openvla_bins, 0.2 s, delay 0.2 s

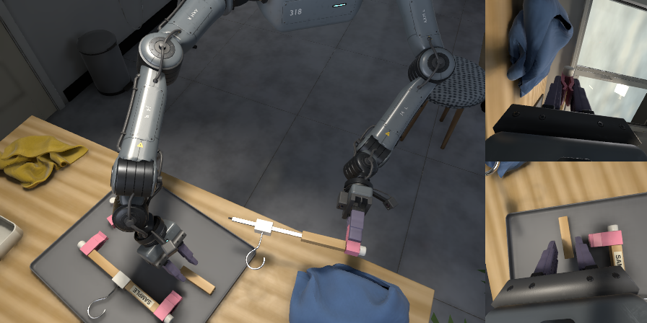R -136 254 825, 46 73 51, -54 68 -49, 36. L 256 179 799, -27 77 -58, 0 -60 -80, 21. Camera 1630, -3 -60 -80

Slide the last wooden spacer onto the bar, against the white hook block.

132 134 131 128 128 128 97 128 128 128 128 128 128 0
